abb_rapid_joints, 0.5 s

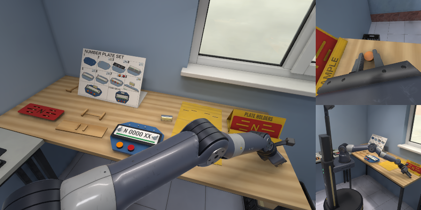R joints 49 88 22 -31 24 -140, 576 -657 822, 33 -69 -64, -91 -42 -1, 29. Torso joints 515. Base. Camera 3 -216 1426, 78 17 -60, 25 -97 5
MoveAbsJ [48.6,88.5,21.6,-31.5,24.2,-139.6], vmax, fine, tool0;
g_MoveTo 28.5;
Set_torso [514.6];
Set_base [0.0,0.0,0.0];

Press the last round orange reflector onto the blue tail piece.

MoveAbsJ [47.8,78.6,35.6,-37.3,20.8,-133.3], vmax, fine, tool0;
g_MoveTo 0.0;
Set_base [0.0,-0.1,0.0];
